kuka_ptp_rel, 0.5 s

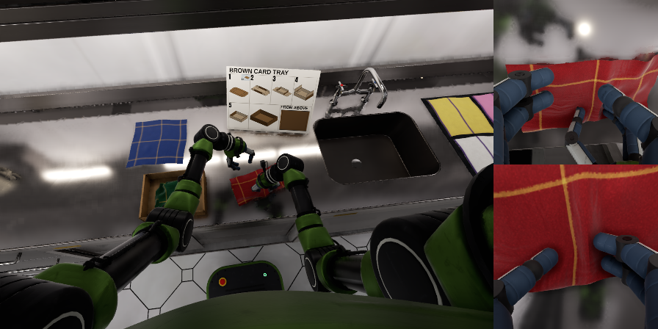R joints -1 -2 87 40 -86 76, 466 -142 18, 14 2 -99, 16 -99 1, 35, tips 0 -25 146, 12 24 146, -12 31 146. L joints -18 23 62 54 -72 107, 565 -64 88, -10 -26 -96, 15 -96 24, 40, tips 0 29 145, 12 -28 146, -12 -28 146. Torso joints 840. Base. Camera 98 -10 928, 48 -7 -88, -15 -99 0

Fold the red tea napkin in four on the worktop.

R: PTP_REL {A1 0.02, A2 -0.02, A3 0.08, A4 0.00, A5 -0.06, A6 0.03}
R: GRIP(19.1)
R: SET_thumb({thumb_x 0.0, thumb_y 7.4, thumb_z 0.0})
R: SET_index({index_x 0.0, index_y -7.1, index_z 0.0})
R: SET_middle({middle_x 0.0, middle_y -3.2, middle_z -0.5})
L: GRIP(39.7)
